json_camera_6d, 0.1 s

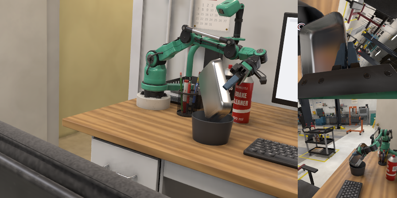R 246 -38 1276, -72 58 -38, 10 -46 -88, 3. Camera 460, 6 -97 -25
{"arm": {"position": [0.246, -0.038, 1.276], "rotation": [0.691, 0.672, -0.266, 0.103, -0.456, -0.884], "gripper": 0.003}}

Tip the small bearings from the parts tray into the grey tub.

{"arm": {"position": [0.246, -0.038, 1.276], "rotation": [0.690, 0.674, -0.263, 0.105, -0.453, -0.885], "gripper": 0.000}}
